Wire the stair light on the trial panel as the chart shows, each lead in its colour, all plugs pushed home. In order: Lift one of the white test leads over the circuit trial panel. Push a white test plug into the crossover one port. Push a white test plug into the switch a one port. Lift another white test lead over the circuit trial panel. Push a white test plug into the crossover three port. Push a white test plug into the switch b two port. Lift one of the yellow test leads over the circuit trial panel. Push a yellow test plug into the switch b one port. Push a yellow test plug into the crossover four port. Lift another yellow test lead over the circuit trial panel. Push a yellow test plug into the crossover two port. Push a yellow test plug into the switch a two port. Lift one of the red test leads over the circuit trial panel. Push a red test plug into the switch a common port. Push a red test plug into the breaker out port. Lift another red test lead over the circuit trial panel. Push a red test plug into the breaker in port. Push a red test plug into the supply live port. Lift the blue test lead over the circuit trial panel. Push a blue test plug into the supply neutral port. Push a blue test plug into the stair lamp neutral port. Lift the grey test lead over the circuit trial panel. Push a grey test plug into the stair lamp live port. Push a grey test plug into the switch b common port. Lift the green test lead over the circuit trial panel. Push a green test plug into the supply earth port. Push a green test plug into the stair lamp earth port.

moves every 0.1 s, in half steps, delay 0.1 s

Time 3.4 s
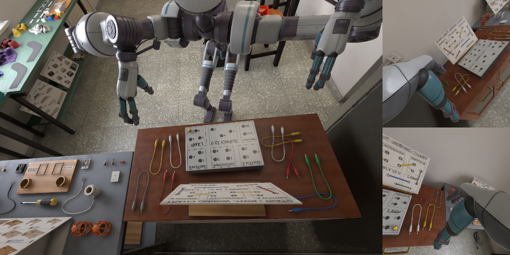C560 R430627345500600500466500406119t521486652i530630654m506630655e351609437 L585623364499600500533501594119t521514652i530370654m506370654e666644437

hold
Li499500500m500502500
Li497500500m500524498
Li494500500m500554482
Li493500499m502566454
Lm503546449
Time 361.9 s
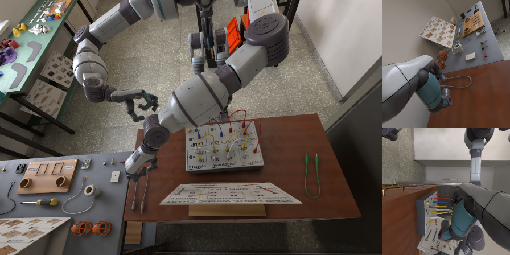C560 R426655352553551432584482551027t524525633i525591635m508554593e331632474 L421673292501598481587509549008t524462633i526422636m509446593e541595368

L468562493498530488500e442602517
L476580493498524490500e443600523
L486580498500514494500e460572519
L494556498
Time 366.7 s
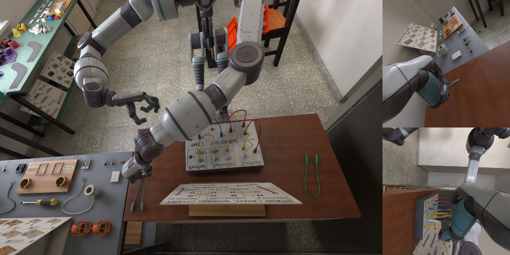C560 R429655349558551437578486561027t524525633i525591635m508554593e334638467 L414683291505598480596500528000t524450634i528435636m509446584e528617371

R512502488498490504500 L500400490t501488493i501511493m500500496e506442494
R512502490498490504500 L500392492m500499497e504444494
R510500488496488504500 L502386490500500502500e506444494
R510500488496488504500 L504386492502502504500t502487493i503512493m500498499e512446498
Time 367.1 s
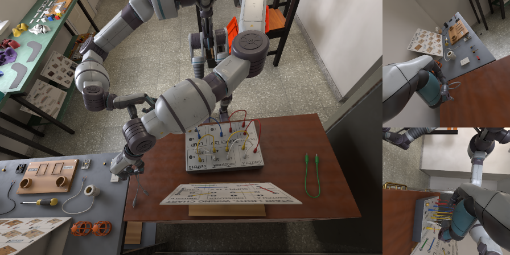C560 R432655347562550440573489567027t524525633i525591635m508554593e336642461 L414662290505598480596501528000t524450634i528435636m509446579e529605370

R512500488498488502500 L508386494502502506500i503512492e514450496
R512502490498490502500 L510388500502504508500t502486492i503513492e520454496
R512500488496490504500 L514390504502506510500e526458495
R510498488496488504500 L518388504504506512500t502484490i503515490e530458497
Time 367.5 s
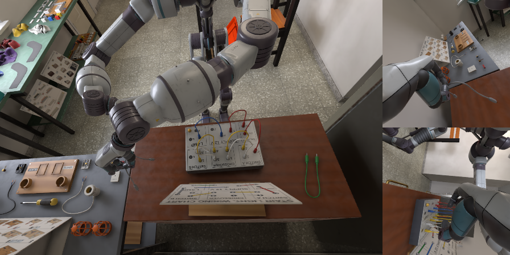C560 R434655345566550444568492573027t524525633i525591635m508554593e340645455 L416639290500598480597505526000t524450634i528435636m509444579e533595369

R512502488498488504500 L524392511504506514500t503483489i504516489e542448497
R512502488498490504500 L528392515504508516500e552448499
R512500488496490504500 L538398523504510516500e560464497
R510500488496488504500 L543404529506514516500e564484499
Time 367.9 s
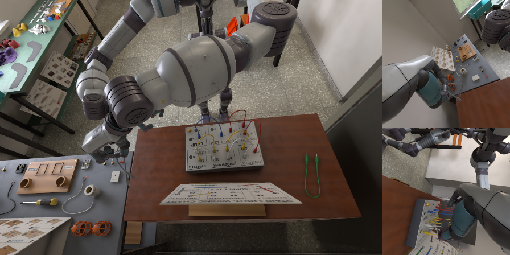C560 R436655343569550449562495579027t524525633i525591635m508554593e343648448 L420616292489598482597515521000t524450634i528435636m509444579e541584368

R510502488496488504500 L551412535506514516500e572494500
R512500488496488502500 L555422539506516516500e574498502
R512502488498490502500 L561438545506518512500
R512500488498490504500 L565448549506520510500
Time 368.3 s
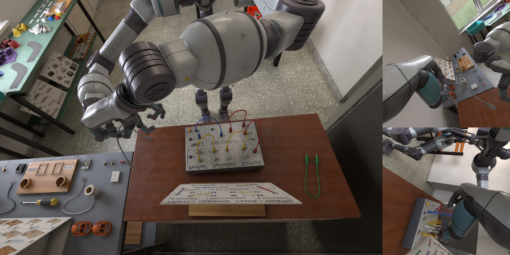C560 R439656340573550453555499584027t524525633i525591635m508554593e346650442 L430598301477596486596525511000t524450634i528435636m509444579e556582368

R512502488498488504500 L569466554506520506500
R512502488496488504500 L571482558506522502500
R514502486496488504500 L569504560506522496500
R514502486496490504500 L567522560504524492500
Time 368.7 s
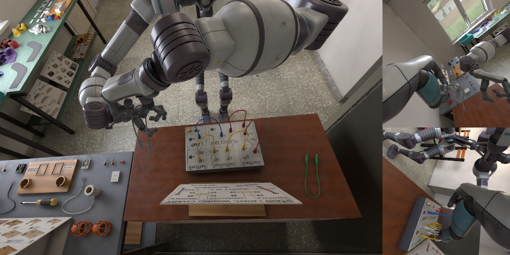C560 R441656338575551458548502588027t524525633i525591635m508554593e350651436 L444591313472596492596528497000t524450634i528435636m509444579e571585370

R518504484498490504500 L559538557504524486500
R522508486498490504500 L553554555504522482500
R524510485498492502500 L543562549504520480500
R526516487 L535564543502518480500
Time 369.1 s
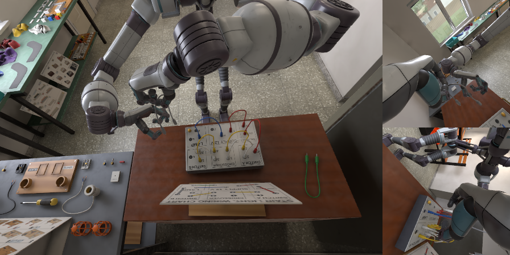C560 R446657336577552463541505591027t524525633i525591635m508554593e355653429 L456600325480598497597519483000t524450634i528435636m509444579e581590372

R520514488 L527562535502516480500
R514510492e506502490 L519560530502514482500e502506500
R508506496e500498496 L511552524502510484500
L506544518502508486500
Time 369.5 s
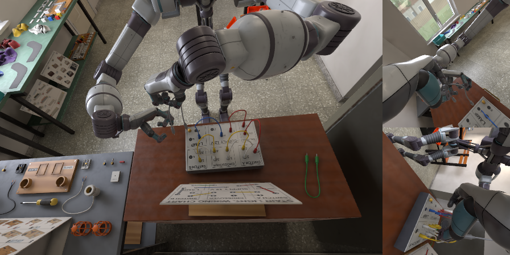C560 R450660333577552463540505592027t524525633i525591635m508554593e358654425 L462612332492600499596508473000t524450634i528435636m509444579e584593372

L504534512500506488500
L502526506500504492500
L500514504
L500506502
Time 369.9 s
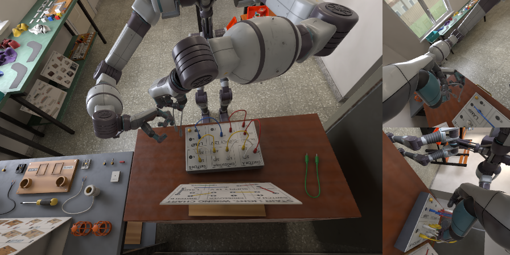C560 R450660333577552463540505591027t524525633i525591635m508554593e358654425 L463619334499600500595501469000t524450634i528435636m509444579e583594372

hold
hold
hold
hold
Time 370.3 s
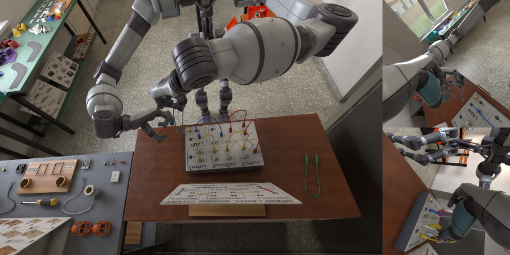C560 R450660333577552463540505591027t524525633i525591635m508554593e358654425 L463619334499600500595501469000t524450634i528435636m509444579e583594372

hold
hold
hold
hold
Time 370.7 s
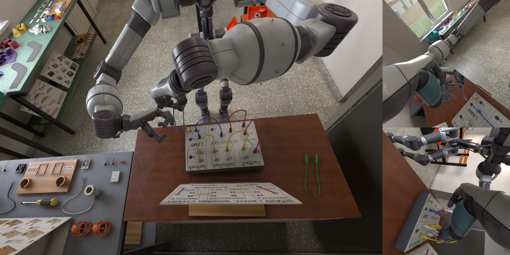C560 R450660333577552463540505591027t524525633i525591635m508554593e358654425 L463619334499600500595501469000t524450634i528435636m509444579e583594372

hold
hold
hold
hold
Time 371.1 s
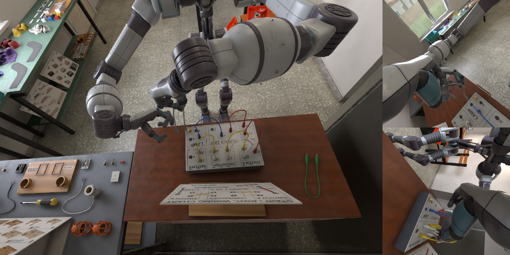C560 R450660333577552463540505591027t524525633i525591635m508554593e358654425 L463619334499600500595501469000t524450634i528435636m509444579e583594372

hold
hold
hold
hold
